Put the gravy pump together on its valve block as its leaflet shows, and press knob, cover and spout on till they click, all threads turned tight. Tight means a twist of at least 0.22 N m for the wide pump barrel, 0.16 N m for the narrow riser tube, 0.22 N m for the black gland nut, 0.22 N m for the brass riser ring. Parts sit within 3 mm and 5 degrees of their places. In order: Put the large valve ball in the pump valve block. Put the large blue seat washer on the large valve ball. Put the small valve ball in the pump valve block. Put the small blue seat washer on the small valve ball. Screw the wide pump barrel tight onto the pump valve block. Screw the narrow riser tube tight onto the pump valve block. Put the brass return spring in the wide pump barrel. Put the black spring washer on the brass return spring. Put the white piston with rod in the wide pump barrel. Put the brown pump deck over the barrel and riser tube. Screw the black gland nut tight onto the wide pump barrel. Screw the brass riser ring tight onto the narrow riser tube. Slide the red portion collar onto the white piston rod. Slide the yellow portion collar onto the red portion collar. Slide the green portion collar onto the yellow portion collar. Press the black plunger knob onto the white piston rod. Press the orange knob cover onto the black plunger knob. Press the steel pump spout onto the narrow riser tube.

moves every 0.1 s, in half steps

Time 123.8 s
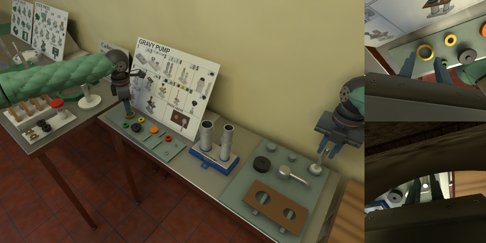C542 R602637362500600500577500436020e583542241 L437650437500600500527500404040e338586356

hold
hold
hold
R500496498500500500496
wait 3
R497496497
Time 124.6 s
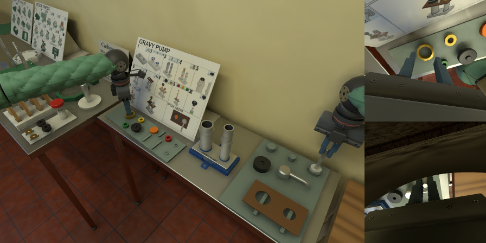C542 R603637362500600500577500436011e583542242 L437650437500600500527500404040e338586356

R497492497
R497478497
R498460499
R497440497
R495424497
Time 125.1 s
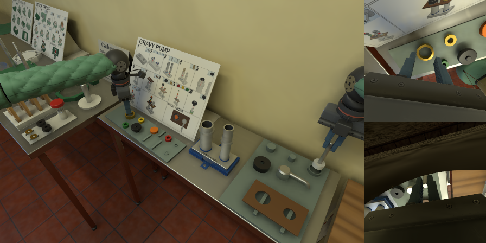C542 R602628362500600500577500436011e582540240 L437650437500600500527500404040e337586356

R484408502
R468396506
R439410513500502500500
R411428522
R396450527
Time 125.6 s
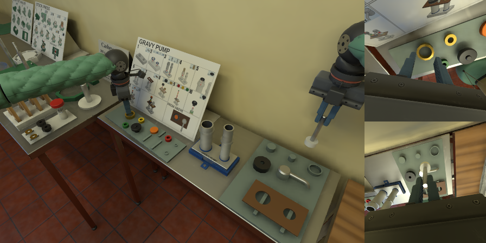C542 R587606367500600500576500435011e579530239 L436650437500600500527500404040e337586356

R389460527
R391466526500502500500
R389466527
R389468527
R387468527
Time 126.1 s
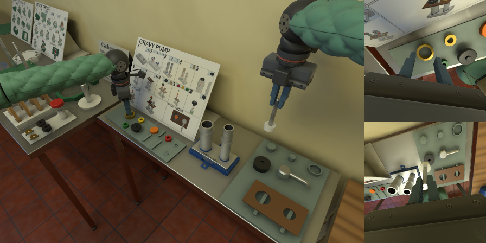C542 R560598374501600500575499434011e571519248 L437650437500600500527500404040e338586356

R387468527500502502500
R387468527
R389470527e454482567
R389478527500502500500e453486569
R395498525
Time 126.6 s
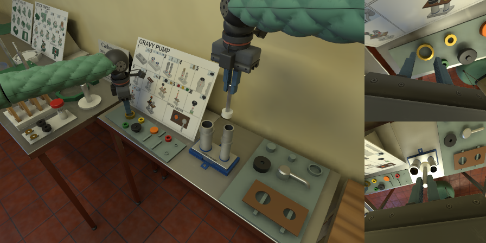C542 R529592383500600500574500433011e560510261 L437650437500600500527500404040e338585356

R405516523
R434530516
R472532505
R493522498
hold
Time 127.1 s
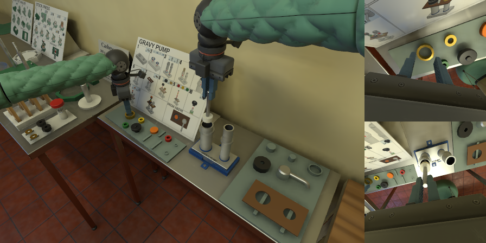C542 R515599387500600500574500433011e554510269 L437650437500600500527500404040e338585356

L497496497
hold
R496496499
R498504500
R498512500
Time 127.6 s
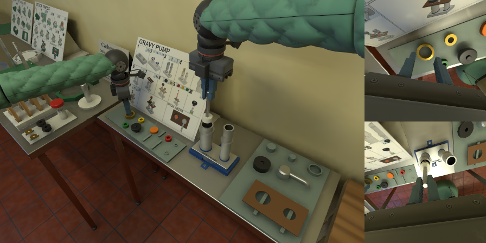C542 R515600387500600500574500433011e554510269 L436650437500600500527500404040e338585356

R498516499
R497516497
R497514497
R497512497
R498506499
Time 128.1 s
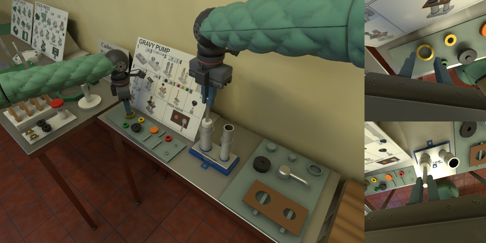C542 R515605387500600500574500433011e554512271 L437650437500600500527500404040e338585356

hold
hold
hold
R497516497
R497536497
R500542498
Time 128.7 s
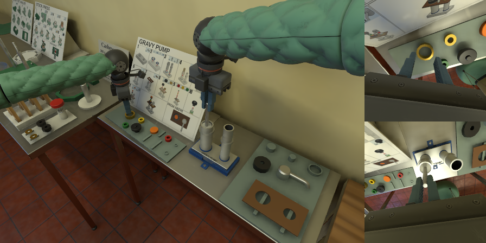C542 R515611387500600500574500433011e555513272 L437650437500600500527500404040e338585356

R500534498
R498518499
hold
hold
hold
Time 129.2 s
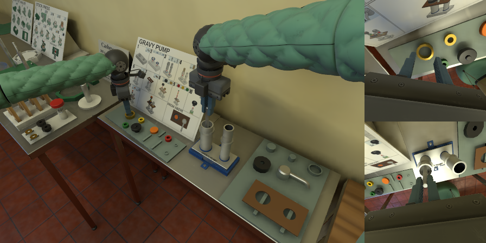C542 R515614387500600500574500433011e555515273 L437650437500600500527500404040e338585356

R497492497
R497480497
R497486497
R497506497
R498510499
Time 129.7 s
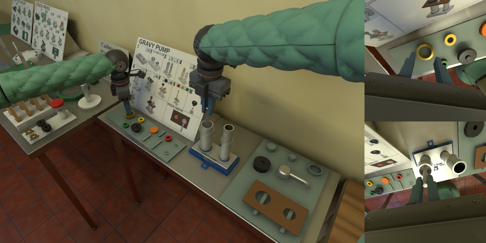C542 R515615387500600500574500433011e555515273 L436650437500600500527500404040e338585356

hold
hold
hold
hold
R497496497500500500510
hold
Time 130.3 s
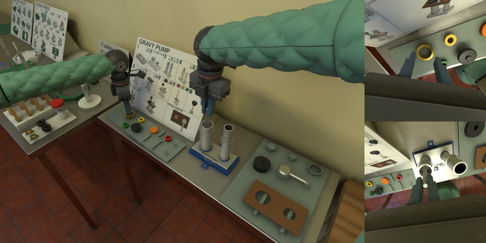C542 R515615387500600500574500433011e555515273 L437650437500600500527500404040e338585356

hold
hold
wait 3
R498478499500500498540
R499456496500500498540
R501426494502500500540
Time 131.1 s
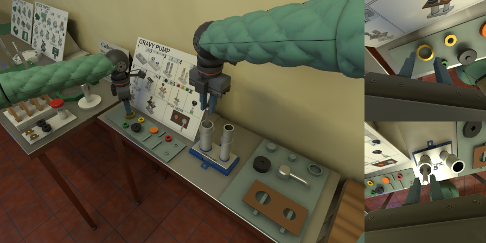C542 R515611387500600499574499433021e554513272 L437650437500600500527500404040e338585356

R505404488502502500540
R516402473500506500540
R531416458500516500540e516488465
R547464441500544500540
R555514431500570500540
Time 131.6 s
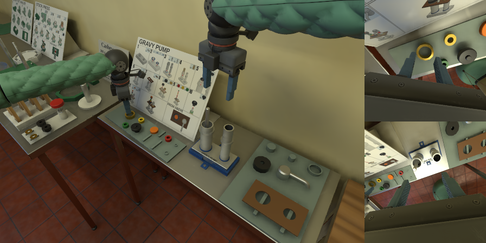C542 R522591378500600501562500421078e559507258 L437650436500600500527500404040e338585356

R557546429498572500524
R553558431498560500500
R553564431500556500500
R553564431500554498500
R553564431500554498500
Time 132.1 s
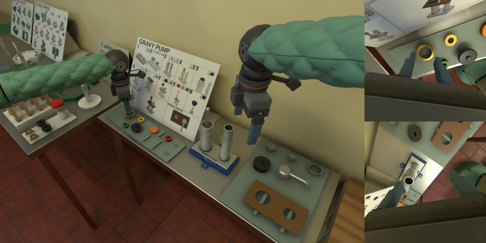C542 R538608359500600500506500400102e568509242 L437650437500600500527500404040e338585356

R553566431500552500500
R553568430500550500500
R552566434500548498500
R550570436500548498500e525536477
R545572440500546500500e524540482
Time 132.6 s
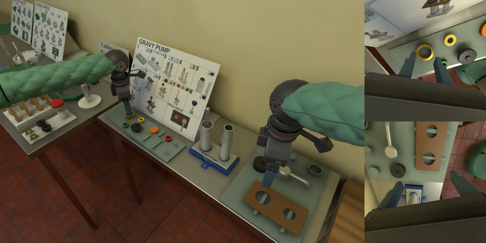C542 R553628341500600500458500409102e577517228 L437650437500600500527500404040e338585356

R541580447500544500500
R529578460500536500500
R519566475500522498500
R507542488
R501518494
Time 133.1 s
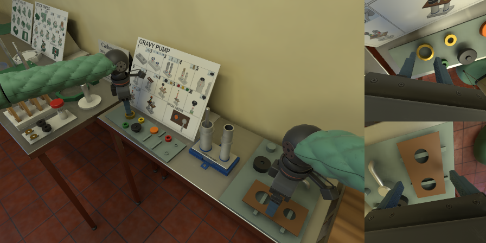C542 R560647332500600500436500424102e580523226 L437650437500600500527500404040e338586356

R497502497
hold
hold
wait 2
R500496498
R500496498
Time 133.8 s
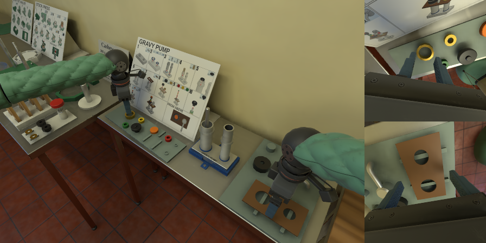C542 R560648332501600500436500423102e580524226 L437650437500600500527500404040e338586356

hold
hold
R500498498500472500500
R501500496500440500500
R501500494500418500500
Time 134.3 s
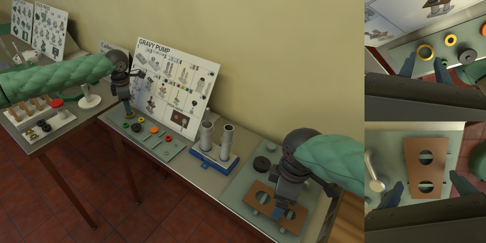C542 R561649332500600500462500408102e582526225 L437650437500600500527500404040e338586356

R502500493500408500500
R503500495500406500500
R501498496500402500500
R501498496500404500500
R502500493500402500500
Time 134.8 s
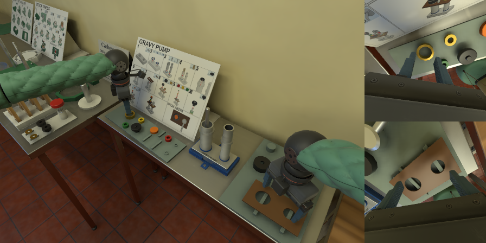C542 R562650331500600500550500414102e586535220 L437650437500600500527500404040e338586356

R502500493500402500500
R501500494500402500500
R501500494500404498500
R503500495500404498500
R503500495500402500500
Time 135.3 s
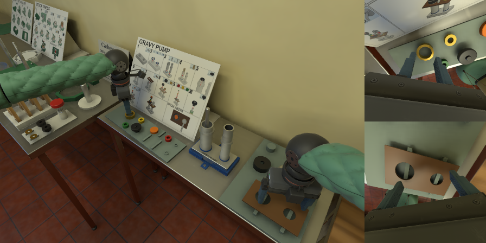C542 R563651330500600500599500490102e588541217 L437650437500600500527500404040e338586356

R502500493500402500500
R501500494500404500500
R501500496500406500500
R501506496500416500500
R501512494500430500500
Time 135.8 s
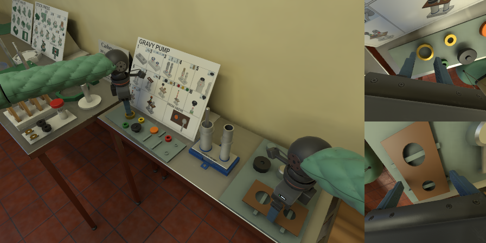C542 R564653329500600500577500564102e589545215 L437650437500600500527500404040e338586356

R501520496500460498500
R499524496
R497514497
R499502496500500500500
hold
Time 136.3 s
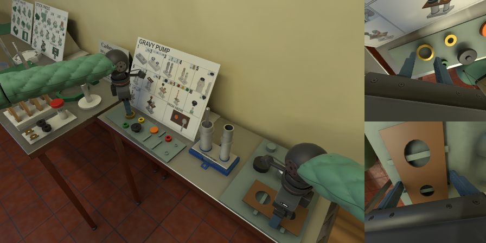C542 R564658329500600500564500577102e589546217 L437650437500600500527500404040e338586356

hold
hold
R498496499
R498496499500500500482
hold
hold
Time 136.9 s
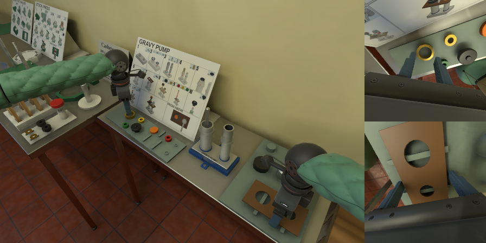C542 R564658329500600500564500577090e589546217 L437650437500600500527500404040e338586356

hold
hold
R499496496500500500492
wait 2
R498496499
hold
R498484499
R499466496
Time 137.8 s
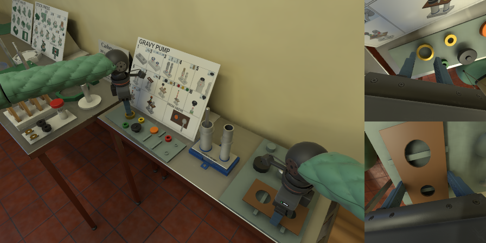C542 R564656329500600500564500577090e589546217 L437650437500600500527500404040e338586356

R498442499
R494418501
R491404504e496482499
R488402509e492474508
R483404516
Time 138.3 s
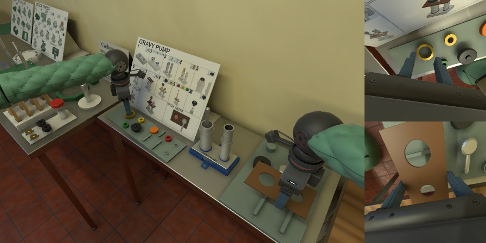C542 R562634331500600500564500577090e589543212 L437650437500600500527500404040e338586356

R479408526
R471416534
R461422542
R453436553
R449452560502502500500
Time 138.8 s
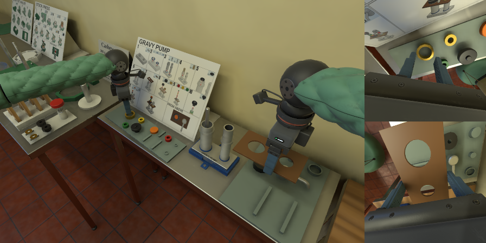C542 R552614344500600499564500577090e583528222 L437650437500600500527500404040e338586356

R444464565
R444474567
R442478568
R441478570
R441478570
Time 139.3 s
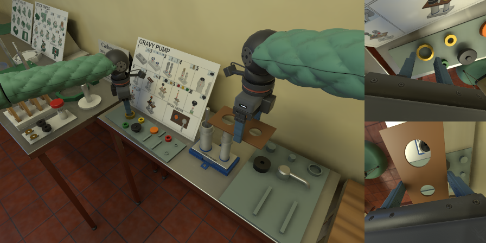C542 R537608363500600500564500576090e571516243 L437650437500600500527500404040e338586356

R439478570
R445488563500502500500
R453500553
R468516537
R485532514
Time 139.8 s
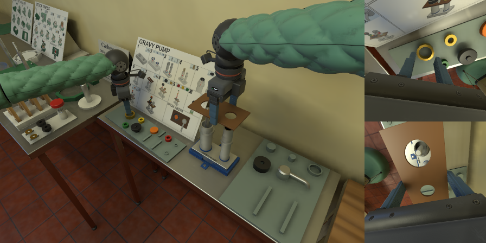C542 R525610378500600499565500576090e560512261 L437650437500600500527500404040e338586356

R498542500
R499538496
R497526497
R498508499
hold
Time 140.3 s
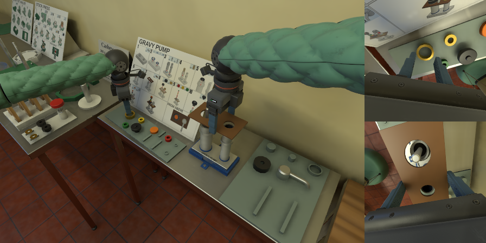C542 R525618378500600500565500576090e561515264 L437650437500600500527500404040e338586356

hold
hold
hold
R499504496
R499510496
R499512496
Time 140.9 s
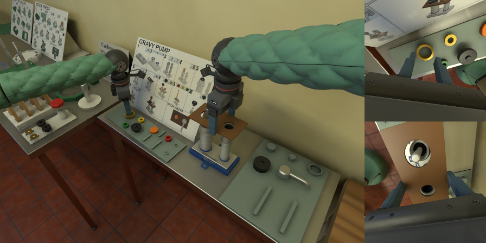C542 R525619378500600500565500576090e561516264 L437650437500600500527500404040e338586356

R498510499
R498506499
hold
R497496497
hold
hold
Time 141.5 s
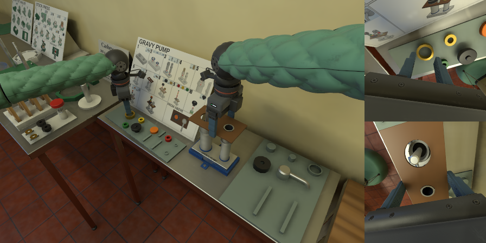C542 R525621378500600500565500576090e561517265 L437650437500600500527500404040e338586356

hold
R498516499
R498532499
R500532498
R500522498
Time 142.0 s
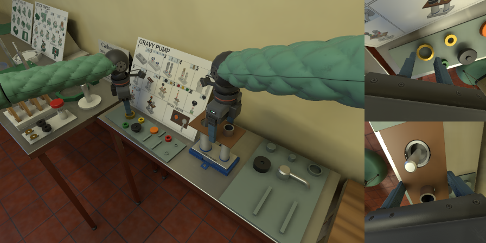C542 R525628378500600500565500576090e561519267 L437650437500600500527500404040e338586356

R497510497
hold
hold
hold
R498504499
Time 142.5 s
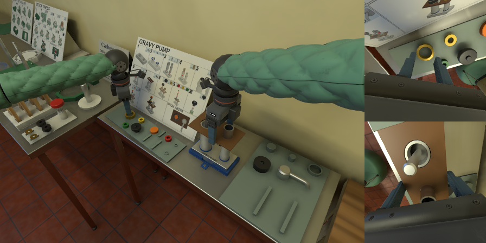C542 R525629378500600500565500576090e561519267 L437650437500600500527500404040e338586356

R500512498
R499514496
R497510497
R498502499
hold
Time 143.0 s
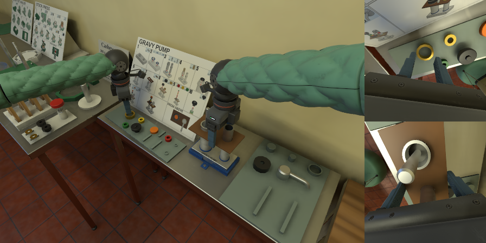C542 R525632378501600500565500576090e561521269 L437650437500600500527500404040e338585356

hold
hold
R498498499502500501511
hold
hold
hold
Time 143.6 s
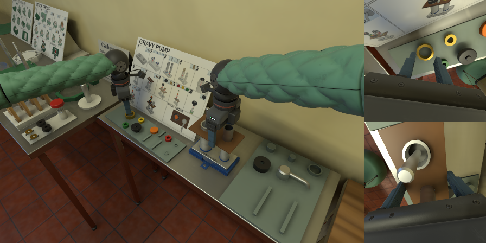C542 R525632378500600500565500576090e561521268 L437650437500600500527500404040e338586356

hold
hold
hold
R497496497
hold
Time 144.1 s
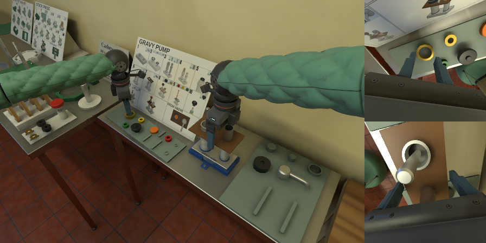C542 R525633378500600500565500576101e562521268 L437650437500600500527500404040e338586356

hold
hold
R500478498
R507462496500498500500
R540458486500494500500
R574468476500490498500
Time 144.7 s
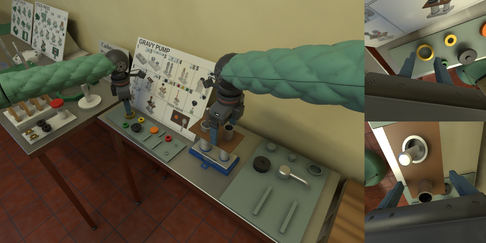C542 R529627377500600500564500577101e564520264 L437650437500600500527500404040e338585356

R596486471500488498500
R598504472500488500500
R596528473500488500500
R585552475500488500500
R559572481500492498500
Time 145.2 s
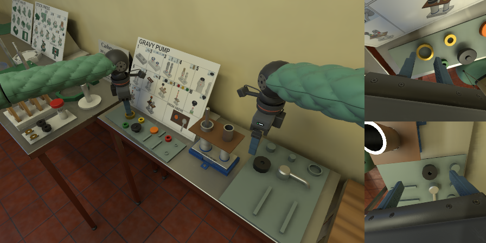C542 R555632370499600500554500584101e574529252 L437650437500600500527500404040e338586356

R536582487
R517568494
R505542497500500500500
R499518496
R497502497
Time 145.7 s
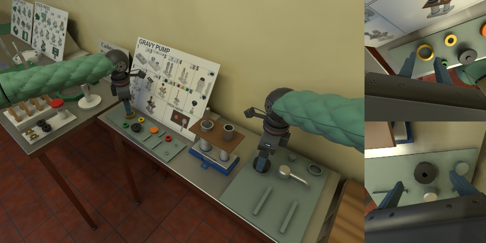C542 R561648368500600500553500585101e576535254 L437650437500600500527500404040e337586356

hold
hold
R498508499500500500469
R498522499
R498530499
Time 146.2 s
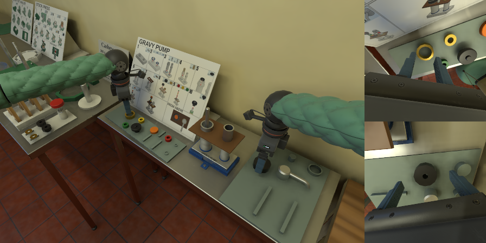C542 R561651368500600500553500585095e576537255 L437650437500600500527500404040e338586356

R498530499
R497528497
R499522496
R500510498
R498500499
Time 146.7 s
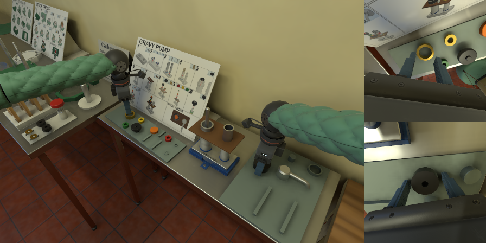C542 R561659368500600500553500585070e575539258 L437650437500600500527500404040e338586356

R497496497
hold
hold
hold
R498496499500502500478
hold
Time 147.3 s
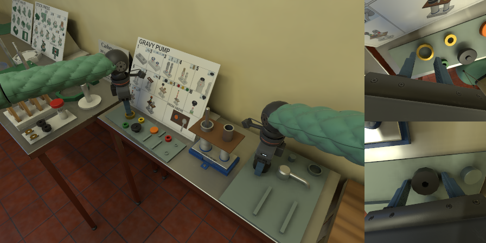C542 R561659368500600500553500585070e575539258 L437650437500600500527500404040e338586356

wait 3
R500496498500500500491
hold
hold
R498480499
R498462499
